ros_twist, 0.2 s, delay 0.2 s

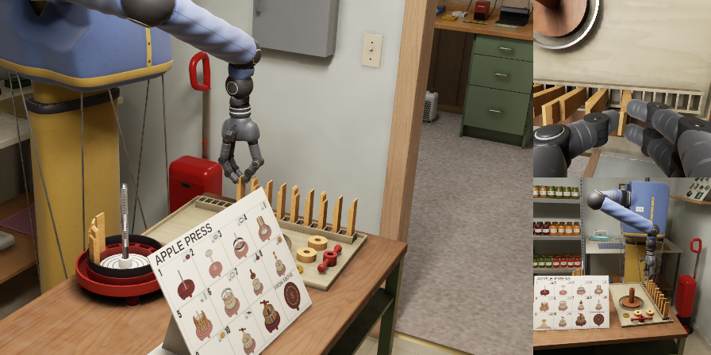R 582 38 132, 6 3 -100, -96 -26 -7, 4, tips 0 -13 176, 15 14 178, -15 13 178. Camera 1909 -1496 948, -58 72 -37, 77 64 5

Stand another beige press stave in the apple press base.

twist: {linear: {x: 0.003, y: -0.014, z: 0.137}, angular: {x: 0.00, y: 0.01, z: -0.09}}
gripper: {position: 0.000}
thumb: {thumb_x: 0.000, thumb_y: 0.000, thumb_z: 0.000}
index: {index_x: 0.000, index_y: 0.000, index_z: 0.000}
middle: {middle_x: 0.000, middle_y: 0.000, middle_z: 0.000}
